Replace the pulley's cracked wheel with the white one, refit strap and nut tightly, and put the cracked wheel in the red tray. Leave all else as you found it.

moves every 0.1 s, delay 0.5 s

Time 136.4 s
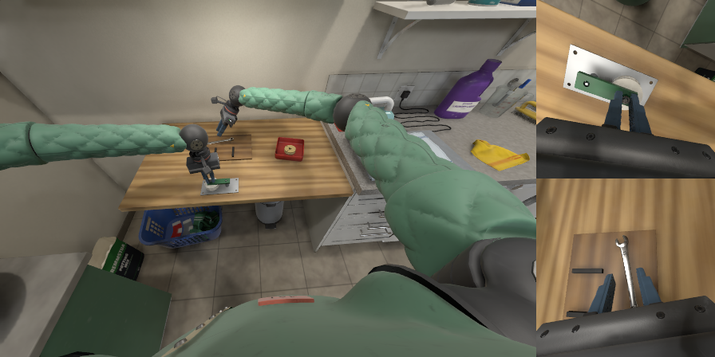C551 R433642442444581483471500596035e567576378 L439648366501600498403501474012e336555302

L501490499
hold
hold
hold
hold
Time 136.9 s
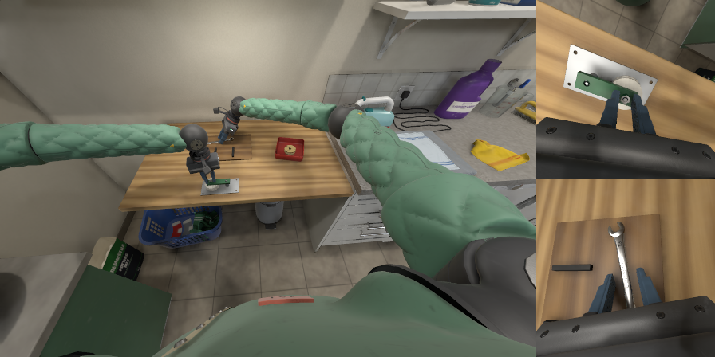C551 R433655442444581483472501596035e565583377 L439648366501600498403501474020e336555302

hold
R501491499 L502498499500487500540e502501503
R501481499 L502498499500473501540
R502466498 L501498499500463501540
R505457494500499501500 L501498499500458500540
R514466478500497501500 L501499499501456500540e501506501
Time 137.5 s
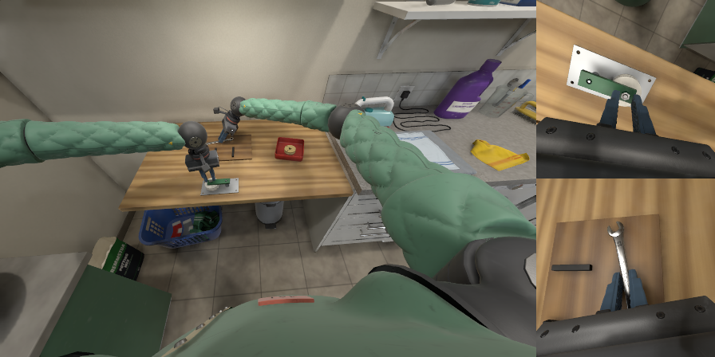C551 R433655442444581483472500596012e564583377 L439645366501600498403501475020e336554302

R522480462500495500500 L502499499500454500532
R527493454500495500500 L502498499500455500500
R528498451500494500500e533502494 L501499499500456500500
R528500451499494500500e532502493 L501499500500464500500
R527500450499494500500e531502492 L499500500500474500500
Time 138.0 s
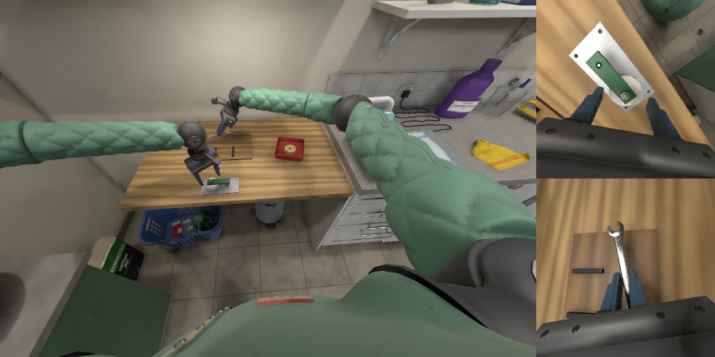C551 R434641440443581483471500596012e568577378 L439644366502600499433500425079e336554301

R527501450499494500500 L488505499500486501500
R527501450499494500500 L478511497499496502500
R527501451499494500500 L479522497499500502500
R526501453500495500500 L487529498e501514500
R520505457500495500500 L494525499
